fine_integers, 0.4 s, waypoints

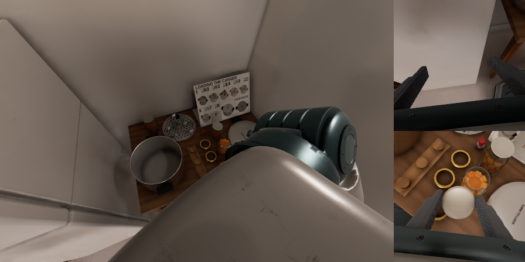R 221 -448 923, 56 5 -83, 10 -99 0, 66. L 314 374 920, 61 -27 -74, -40 -92 0, 128. Base. Head -44 56. Camera 100 -50 1635, 40 -39 -83, -70 -71 0
22077,-44765,92341,-29747,-1513,-9078,6596,31376,37399,92043,27465,-5784,10527,12800,0,0,0,-7746,9739

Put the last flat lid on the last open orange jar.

24975,-46109,91455,-29746,-1549,-9080,6204,31355,37405,92052,27471,-5783,10509,12800,4,-1,1,-7739,9737
